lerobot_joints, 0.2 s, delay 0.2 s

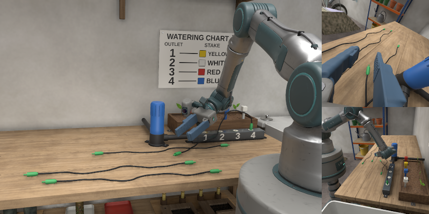R joints 7 61 86 51 85 25, 545 128 89, -38 83 -41, 90 43 4, 42. Torso joints 233. Base. Camera -401 451 405, 94 -25 -22, -25 -97 3
{"j1.pos": 7.3, "j2.pos": 60.5, "j3.pos": 86.4, "j4.pos": 51.0, "j5.pos": 85.4, "j6.pos": 24.7, "grip.pos": 47, "t1.pos": 233.3, "forward.pos": 0.0, "left.pos": 0.0, "turn_left.pos": 0.0}

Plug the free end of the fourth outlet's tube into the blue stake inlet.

{"j1.pos": 8.1, "j2.pos": 65.3, "j3.pos": 88.1, "j4.pos": 59.3, "j5.pos": 84.7, "j6.pos": 20.6, "grip.pos": 47, "t1.pos": 233.4, "forward.pos": 0.1, "left.pos": -0.2, "turn_left.pos": 0.0}
